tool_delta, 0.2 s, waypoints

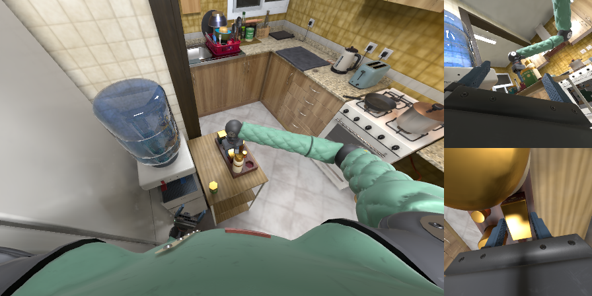R 57 741 498, 0 100 0, -92 0 -38, 52. L -150 815 188, 51 -73 45, 85 52 -12, 110. Base. Head -4 54. Camera 832, 0 81 58, 100 0 0

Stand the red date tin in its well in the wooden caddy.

R500500500500500500505 L500500500 B500500500 E500499
